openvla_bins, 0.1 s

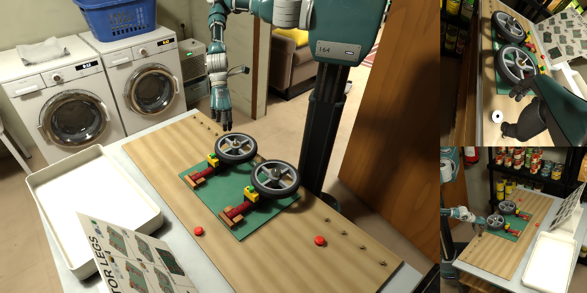R 24 -90 1076, 5 78 63, 8 63 -78, 48, tips 15 15 124, 24 78 126, 6 79 126, -10 40 66, -21 39 59. Base. Camera 703, -5 -77 -64

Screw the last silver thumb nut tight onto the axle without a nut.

127 133 133 129 126 126 128 128 128 128 128 128 128 128 128 128 128 128 128 128 128 128 128 128 128
